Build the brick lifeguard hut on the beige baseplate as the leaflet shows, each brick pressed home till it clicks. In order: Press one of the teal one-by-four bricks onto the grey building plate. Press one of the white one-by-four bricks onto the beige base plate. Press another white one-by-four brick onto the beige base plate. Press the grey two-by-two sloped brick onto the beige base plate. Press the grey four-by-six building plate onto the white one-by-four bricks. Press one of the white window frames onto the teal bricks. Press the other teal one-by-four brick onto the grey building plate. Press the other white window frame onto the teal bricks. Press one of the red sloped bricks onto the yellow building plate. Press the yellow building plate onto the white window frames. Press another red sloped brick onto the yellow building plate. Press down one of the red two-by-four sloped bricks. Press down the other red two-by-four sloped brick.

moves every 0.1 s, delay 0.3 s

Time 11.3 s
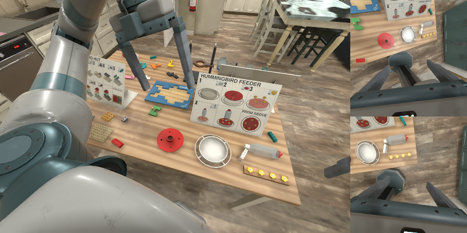C551 R615590268500600500584500446128e660533197 L496556323528594481587467464128e417543367 E533551

L498526522507503505500e490491495
L496526521506503505500e490492495
L494525520506503505500e491492495
L493524519505503505500e493495496
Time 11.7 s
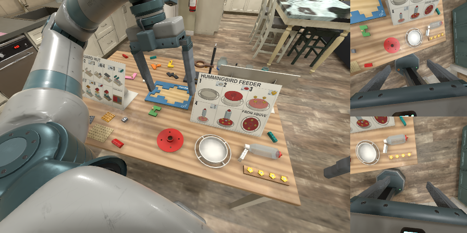C551 R615590268500600500584500446128e660533197 L498566330520597487588476458128e414540366 E533551

L492523518505503505500e493494496
L492522517504503505500e495496497
L491521516504503505500e495496497
L490520515504502505500e494496497
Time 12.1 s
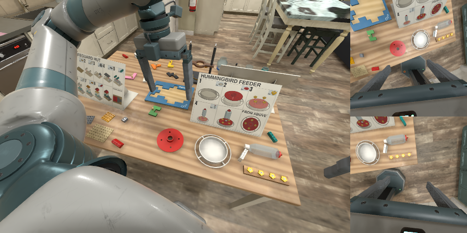C551 R615590268500600500584500446128e660533197 L497573336515599491587483454128e411537364 E533551

L490518513503502505500e494494497
L490516512503502504500e495496497
L491514510502503503500e495497497
L491513509502502503500e497499498
